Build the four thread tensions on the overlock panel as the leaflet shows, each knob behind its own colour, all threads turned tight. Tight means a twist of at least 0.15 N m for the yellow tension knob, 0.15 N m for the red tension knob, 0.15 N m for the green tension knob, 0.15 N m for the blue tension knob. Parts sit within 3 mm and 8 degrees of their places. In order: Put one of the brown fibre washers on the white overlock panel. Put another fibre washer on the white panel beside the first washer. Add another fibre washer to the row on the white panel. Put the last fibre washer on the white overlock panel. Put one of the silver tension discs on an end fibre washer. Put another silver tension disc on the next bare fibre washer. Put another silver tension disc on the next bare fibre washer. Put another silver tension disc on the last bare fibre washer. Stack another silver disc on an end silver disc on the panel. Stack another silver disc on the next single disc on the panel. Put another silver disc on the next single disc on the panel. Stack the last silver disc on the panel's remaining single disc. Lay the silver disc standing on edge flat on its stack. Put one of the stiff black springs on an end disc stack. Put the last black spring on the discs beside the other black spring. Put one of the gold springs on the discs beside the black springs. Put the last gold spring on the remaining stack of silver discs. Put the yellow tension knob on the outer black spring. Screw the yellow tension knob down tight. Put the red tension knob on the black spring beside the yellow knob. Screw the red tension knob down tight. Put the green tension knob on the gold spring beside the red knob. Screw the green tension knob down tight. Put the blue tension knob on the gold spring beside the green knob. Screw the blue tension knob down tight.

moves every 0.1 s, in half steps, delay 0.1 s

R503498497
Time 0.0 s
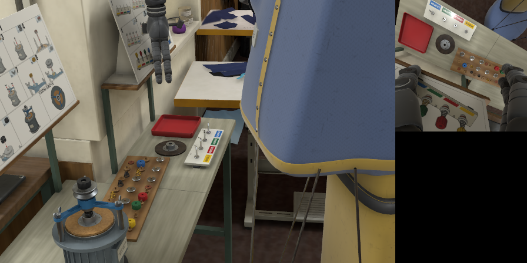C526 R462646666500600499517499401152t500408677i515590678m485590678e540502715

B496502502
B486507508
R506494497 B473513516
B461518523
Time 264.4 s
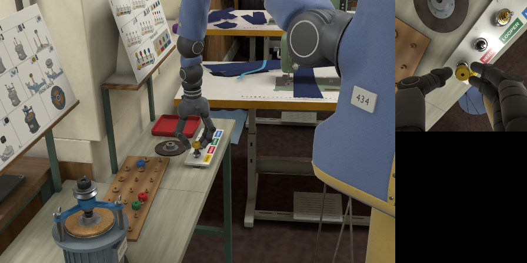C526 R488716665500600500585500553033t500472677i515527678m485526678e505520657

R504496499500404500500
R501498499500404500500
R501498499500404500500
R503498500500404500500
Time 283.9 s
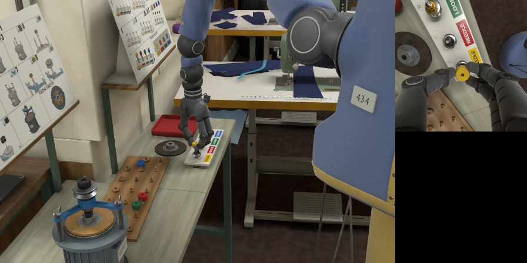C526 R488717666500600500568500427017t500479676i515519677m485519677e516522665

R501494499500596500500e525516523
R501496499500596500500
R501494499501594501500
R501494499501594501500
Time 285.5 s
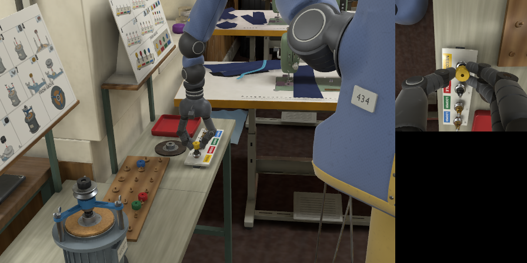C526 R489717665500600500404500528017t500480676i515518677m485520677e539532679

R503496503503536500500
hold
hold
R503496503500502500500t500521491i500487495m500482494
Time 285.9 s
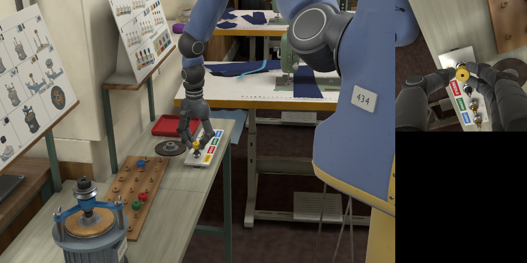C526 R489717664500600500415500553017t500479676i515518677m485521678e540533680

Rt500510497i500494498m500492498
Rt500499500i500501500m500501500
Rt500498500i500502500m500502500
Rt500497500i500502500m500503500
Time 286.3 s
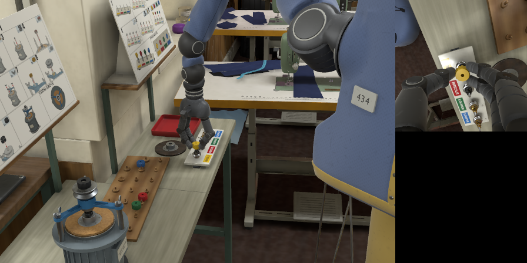C526 R489717665500600500416500554019t500478676i515519678m485521678e541533680

Rt500497500i500503500m500504500
Rt500495500i500506500m500504500
Ri500507500
Ri500506500m500502500
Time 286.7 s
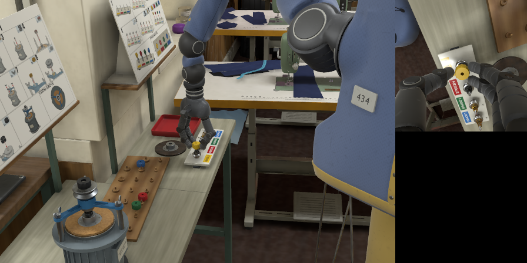C526 R489716665500600500416500554028t500474677i515523678m485525678e541533680

Ri500502500
R500496497
R500492497
R501486499
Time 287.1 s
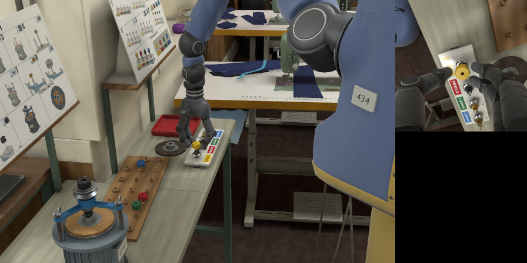C526 R489716665500600500416500554034t500471677i515528678m485527678e541533680

R501478499
R500472497i500499500
R492472486500498500500
R481476469
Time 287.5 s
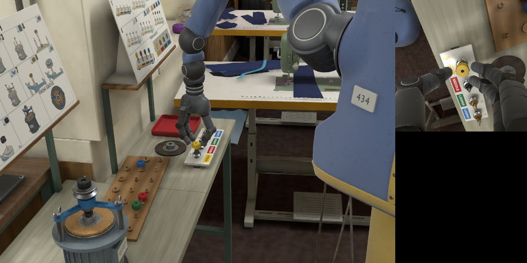C526 R489712665500600500416500554034t500471677i515528678m485527678e543530679

R463488441500494500500
R450502417501490499500
R440510404501486499500e431548503
R438514402500484500500
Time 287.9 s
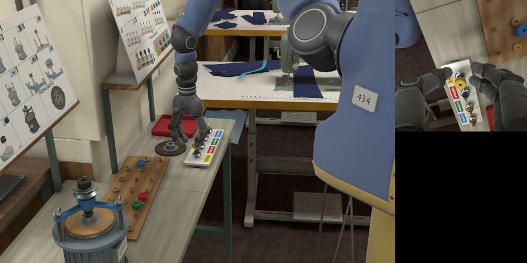C526 R482710653500600500413500550033t500471677i515527678m485527678e537531678

R439514403500484500500
R442512403500482500500
R441512402500482500500
R442512403500484500500
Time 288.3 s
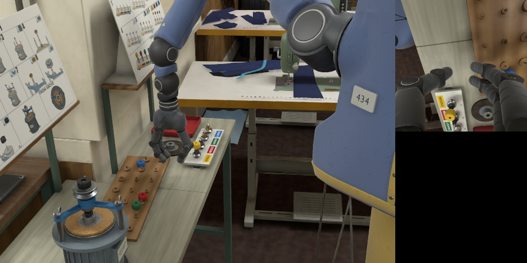C526 R466714630500600500407500537033t500471677i515527678m485527678e517546677

R443512404499484501500
R446510410499486501500e434574489
R453510423500490500500e442572489
R461510437501492501500
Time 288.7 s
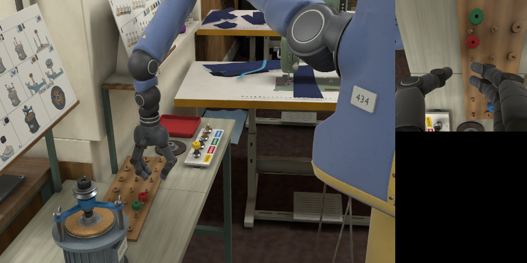C526 R455716612500600500404500527033t500471677i515527678m485527678e505557675

R477514456
R488516473
R496514490500498500500
hold
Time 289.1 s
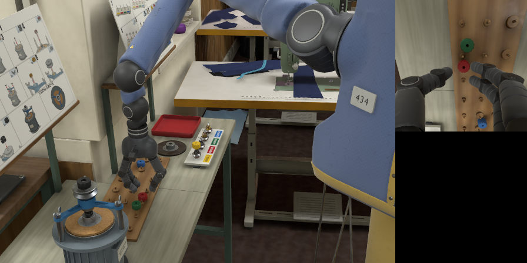C526 R448720601500600500403500524033t500471677i515527678m485527678e496568673

hold
hold
R501504499
R500512500
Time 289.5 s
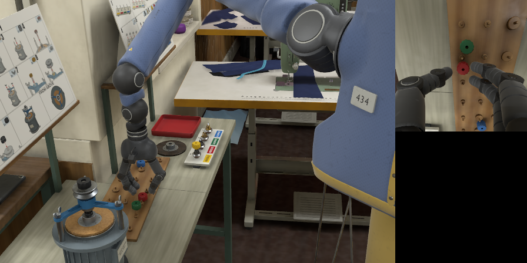C526 R448721601500600500403500523033t500471677i515527678m485527678e496568673

R499516501
R501518501
R503516500
R501512499
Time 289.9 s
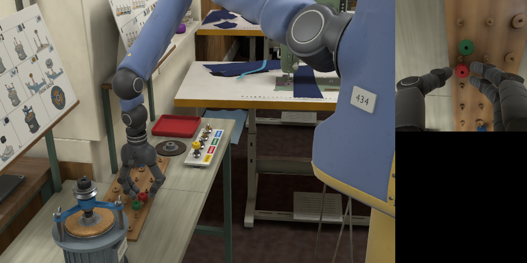C526 R447726601500600500403500523033t500471677i515527678m485527678e494571672

R503506500
R503502500
R503500500
hold
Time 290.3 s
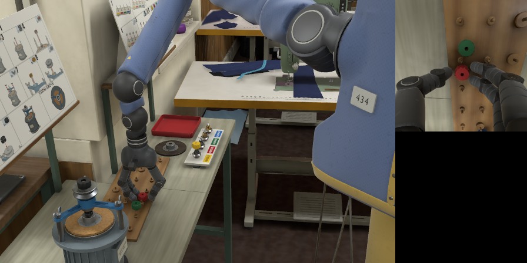C526 R447727601500600500403500523033t500471677i515527678m485527678e493571671

Rt500504500i500496500m500496500
Rt500505500m500495500
Rt500505500i500496500m500495500
Rt500505500i500496500m500495500
Rt500505500i500496500m500495500
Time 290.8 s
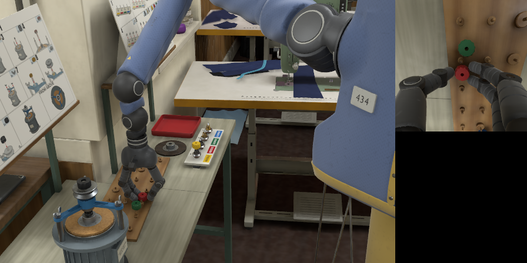C526 R447727601500600500403500523025t500476676i515524678m485523678e493571671

Rt500499500i500496500m500495500
Rt500504498i500497499m500497499
Rt500514494i500491496m500491496
Rt500523490i500485494m500485494
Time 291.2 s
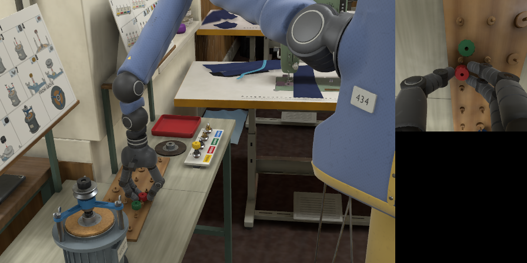C526 R447727601500600500403500523020t500478676i515521678m485520678e493571671

Rt500524490i500483494m500483493
Ri500483494
Rm500483493
Rt500521491i500482493
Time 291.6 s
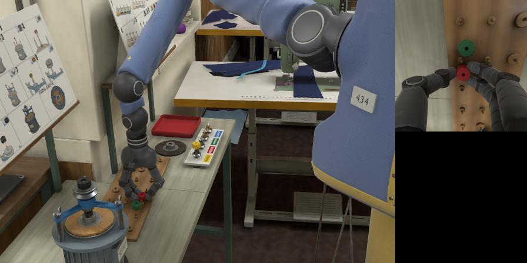C526 R447727601500600500403500523017t500480675i515521678m485520678e493571671

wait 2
R503492500
R503488500
R503484497
R504480501
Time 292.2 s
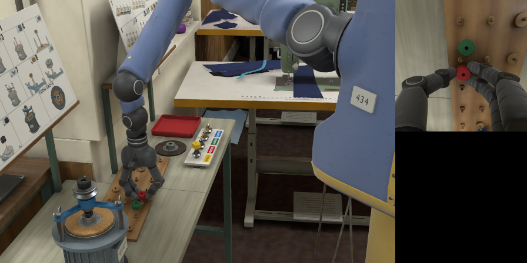C526 R447726601500600500403500523017t500480675i515521678m485519678e494571672

R511470517500488500500
R521464536500472500500
R536466560500454500500
R546472576500438500500
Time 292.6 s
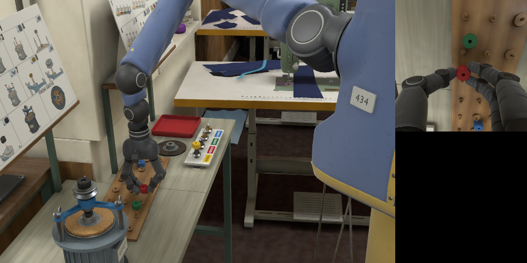C526 R449721605500600500401500513017t500480675i515521678m485519678e498564673

R546476578499430499500e555432511
R541478571499428499500e549442508
R536480566500428500500
R536482563500428500500
